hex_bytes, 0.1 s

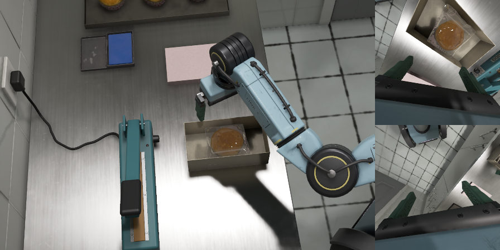R 325 947 886, 0 100 0, -65 0 -76, 110. L 27 1143 683, -8 100 4, -88 -5 -47, 110. Camera 1245, -4 87 48, 100 5 0

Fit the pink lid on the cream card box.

8007FF8008008008010007137718247BC7BE658000
